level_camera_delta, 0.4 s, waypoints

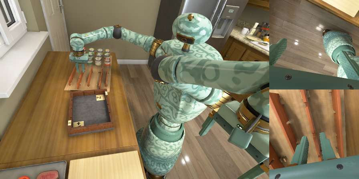R -306 576 864, 0 100 0, -100 0 -9, 25. L 254 311 175, 0 100 0, -40 0 91, 110. Base. Camera 649, 8 63 77, 99 -13 0

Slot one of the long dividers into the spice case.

R501537500500500500500 L500500500 B500500500
